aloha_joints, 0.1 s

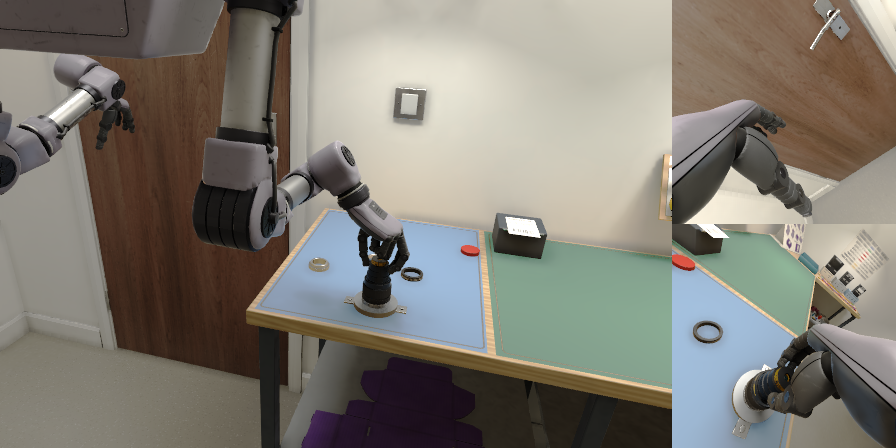R joints -23 -1 109 -38 -89 94, 252 -371 102, -1 1 -100, -6 -100 -1, 38, tips 15 20 124, 23 72 125, 5 73 126, -12 43 56, -28 40 51. L joints -13 8 128 -11 -68 2, 419 354 252, 17 30 -94, -98 -2 -18, 96, tips 15 12 123, 26 -105 124, 5 -106 125, -16 -106 122, -40 -102 103. Torso joints 699. Base. Camera -575 -470 544, 89 21 -40, 25 -97 5
[-0.227, 0.141, 2.226, -0.197, -1.187, 0.030, 1.00, 0.015, 0.012, 0.123, 0.026, -0.105, 0.124, 0.005, -0.106, 0.125, -0.016, -0.106, 0.122, -0.040, -0.102, 0.103, -0.394, -0.019, 1.895, -0.656, -1.551, 1.649, 0.40, 0.015, 0.020, 0.124, 0.023, 0.072, 0.125, 0.005, 0.073, 0.126, -0.012, 0.043, 0.056, -0.028, 0.040, 0.051, 0.699, 0.000, 0.000, 0.000]

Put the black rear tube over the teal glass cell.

[-0.228, 0.139, 2.226, -0.198, -1.186, 0.029, 1.00, 0.015, 0.012, 0.123, 0.026, -0.105, 0.124, 0.005, -0.106, 0.125, -0.016, -0.106, 0.122, -0.040, -0.102, 0.103, -0.541, 0.036, 1.984, -0.596, -1.233, 1.332, 0.46, 0.015, 0.016, 0.124, 0.023, 0.074, 0.125, 0.005, 0.076, 0.126, -0.012, 0.043, 0.056, -0.027, 0.039, 0.051, 0.699, 0.000, 0.000, 0.000]
